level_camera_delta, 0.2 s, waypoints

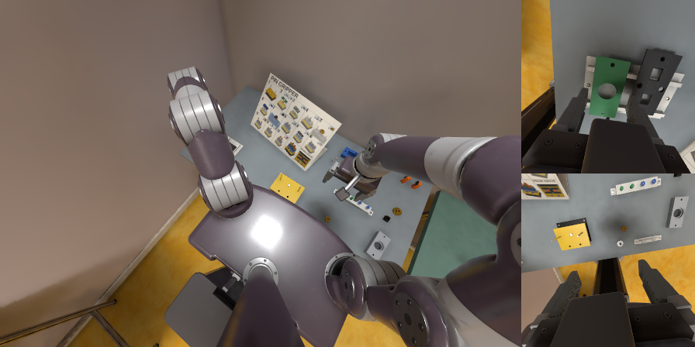R 248 545 181, 0 100 0, 82 0 -57, 94. L -218 861 468, 0 100 1, 58 0 82, 63. Base. Camera 917, 0 92 38, 100 0 0

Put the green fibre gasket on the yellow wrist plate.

R500500500500500500500 L500506500500500500500
